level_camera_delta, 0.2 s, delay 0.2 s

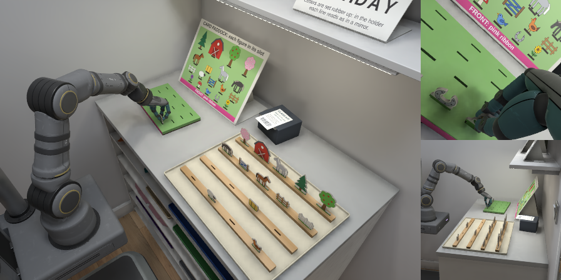R -202 724 913, -2 100 1, 90 2 43, 0, tips 12 33 105, 18 42 105, 3 45 105. Base. Camera 769, -1 68 73, 100 1 0

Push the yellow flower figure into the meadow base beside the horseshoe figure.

R500506500500500500501t503515494i500495497m500496498 B500500500
